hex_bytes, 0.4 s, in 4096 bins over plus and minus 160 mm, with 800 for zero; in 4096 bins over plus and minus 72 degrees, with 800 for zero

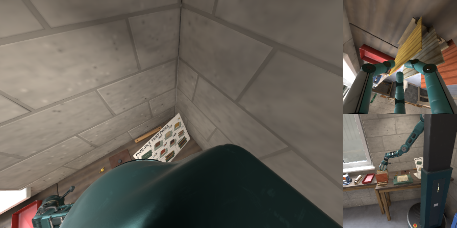R -619 808 -106, -38 88 -30, 55 -4 -83, 25, tips 0 -21 153, 18 11 153, -18 10 153. Base. Camera 968, 0 83 55, 100 0 0

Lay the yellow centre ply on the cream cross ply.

8268028537FC80A7F8D3A800800800800800800800800800800800800
